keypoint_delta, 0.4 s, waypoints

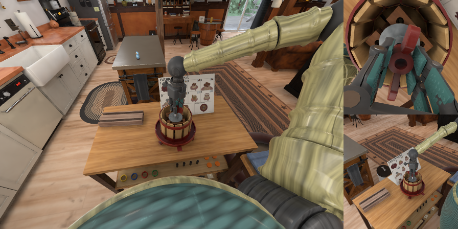R 25 462 495, 0 100 0, 78 0 62, 29. Base. Camera 706, 0 72 69, 100 0 0

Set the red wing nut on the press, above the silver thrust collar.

R498505498508500506493500494 B500500500
